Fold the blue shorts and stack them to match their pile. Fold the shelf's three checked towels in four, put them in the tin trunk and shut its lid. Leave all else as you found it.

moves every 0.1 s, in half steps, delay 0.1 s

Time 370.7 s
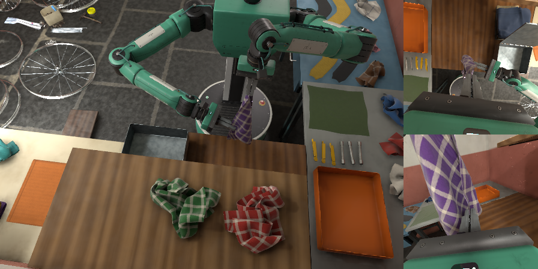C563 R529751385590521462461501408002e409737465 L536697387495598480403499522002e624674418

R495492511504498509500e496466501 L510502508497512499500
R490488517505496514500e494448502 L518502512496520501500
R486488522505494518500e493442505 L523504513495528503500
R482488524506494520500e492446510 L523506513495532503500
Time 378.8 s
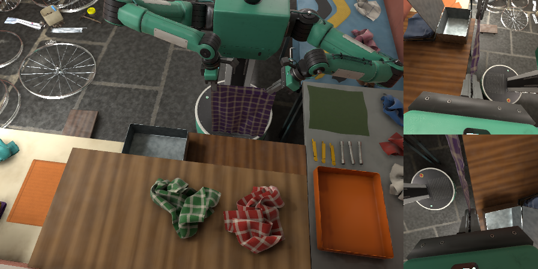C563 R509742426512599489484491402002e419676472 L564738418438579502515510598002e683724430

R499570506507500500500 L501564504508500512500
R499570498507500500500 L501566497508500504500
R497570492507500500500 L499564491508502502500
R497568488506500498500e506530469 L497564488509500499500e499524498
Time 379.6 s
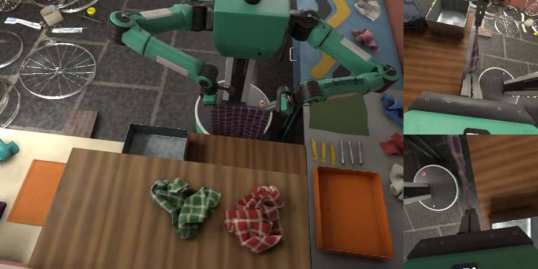C563 R508770421514599500484502401002e420688461 L563765412434574512515498599002e686738435

R492536452506500498500 L492540445506500498500
R492534452506500498500 L490538446506500498500
R491528448502500499500 L491532444502500499500
R491522444 L492526438497498499500
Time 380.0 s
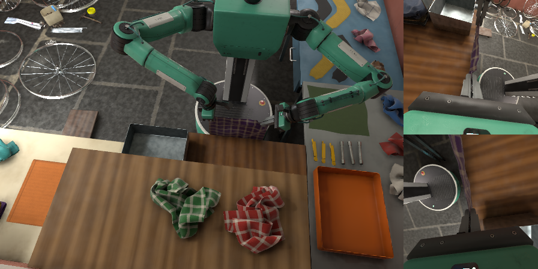C563 R506778410515599505485507401002e423694455 L561774400434574516516493598002e681743431

R491516441494500502500 L490522436496498501500
R492516438494500502500e520512477 L489520435494500502500e471506476
R490516436494500502500e521512478 L489520435493500500500e467508476
R490516436493500500500e520516477 L491518434493498500500e467510476
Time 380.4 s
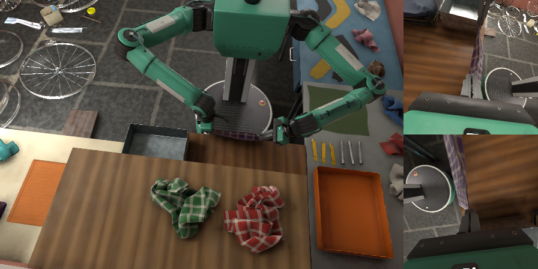C563 R504782396514599502484504401002e426698450 L559779385434574513516496599002e675746426

R489514437491500501500 L490518432493500500500
R489512437491500501500 L490514432491500501500
R489512435488500501500 L490512432488498501500
R490510432487500502500 L490512432487498502500
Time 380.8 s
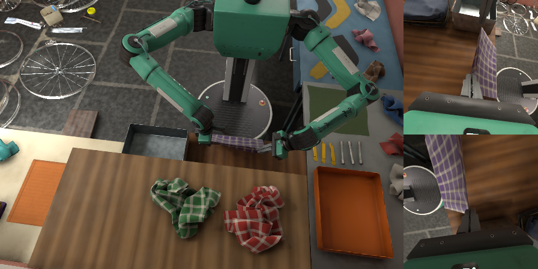C563 R502786382514599496484499401002e430701446 L557783370433574509515502599002e668748422

R490508432485500503500 L490512432487500502500
R491510434485500503500 L490510432487500502500e461504478
R490508439487500502500 L490508436487500502500e465500480
R491506448488500501500 L491506448488498501500
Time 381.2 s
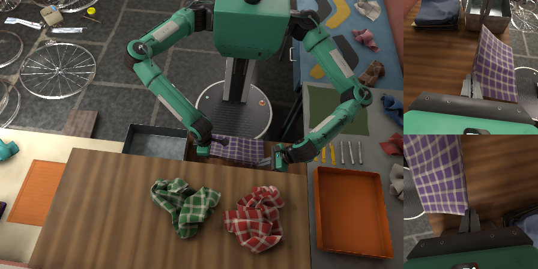C563 R500788367512598487484489402002e434705441 L554786355432574502516511598002e661750418

R493504461491500501500 L493506461491498501500
R498502475494500502500e517504489 L496502473494500502500
R499500488 L499500488
hold
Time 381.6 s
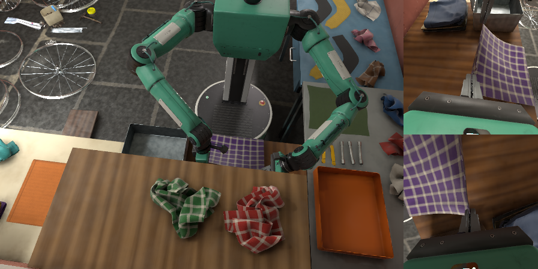C563 R499790359511598482485483403002e437707439 L553787347432573498515517597002e656750415

hold
hold
hold
hold
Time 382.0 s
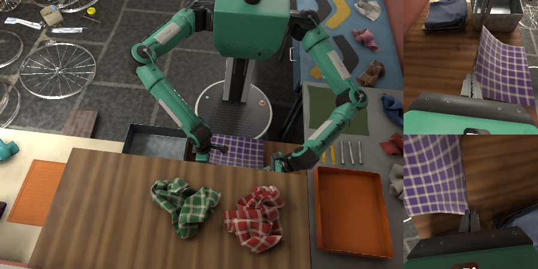C563 R499790359511598482485483403002e438706439 L553787347432573498515517597002e655750415

R498498501
hold
R498496501
hold
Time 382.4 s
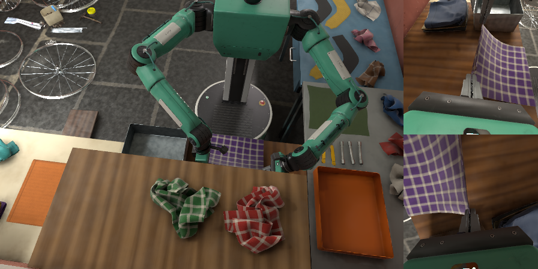C563 R498790359511598482485483403002e438706439 L553787347431573498515517597002e655750415

hold
R499498503
hold
hold
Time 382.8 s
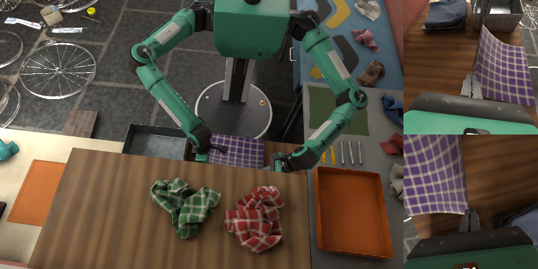C563 R498789359511598482484483403002e438706439 L553787347431573498515517597002e655750415

hold
hold
hold
hold
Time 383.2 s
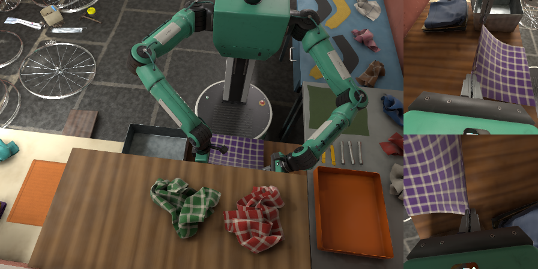C563 R498789359511598482484483403002e438706439 L553787347431573498515517597002e655750415

hold
hold
hold
hold
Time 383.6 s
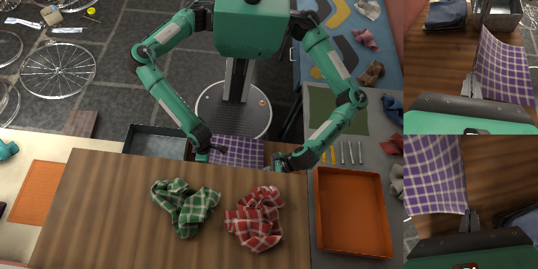C563 R498789359511598482484483403002e438706439 L553787347431573498515517597002e655750415

hold
hold
R499498498497500499500 L498498497497500499500
R498498494 L497498492496500501500
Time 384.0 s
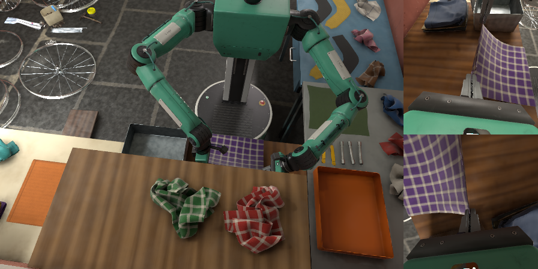C563 R498789359511598481484483403002e438706439 L553787347432573498515517597002e655750415

R497498488496500501500 L498498487493500500500
R498498482493500500500 L499498484493500500500
R498498482491498501500 L497498485493500500500
R497498485 L498498489
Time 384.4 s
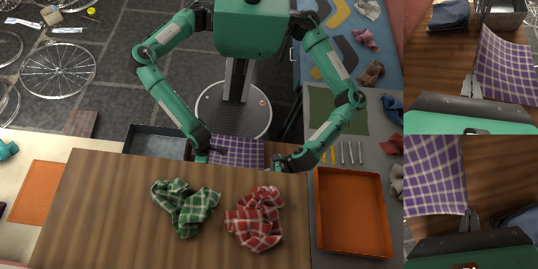C563 R498789356511597478484480403002e438707438 L552787344431572495515521597002e654751415

R498498489496500501500 L499498491496500501500
R498498494496500501500 L498496494
L499498498
hold
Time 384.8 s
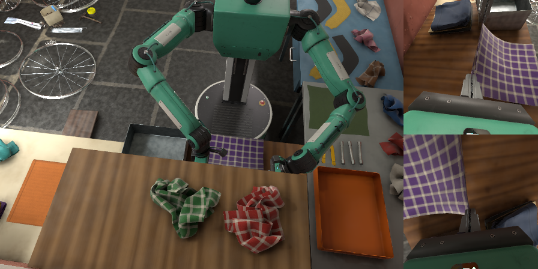C563 R497789353510596475485477404002e439707438 L552787341431572493515524596002e653751414

hold
hold
hold
hold
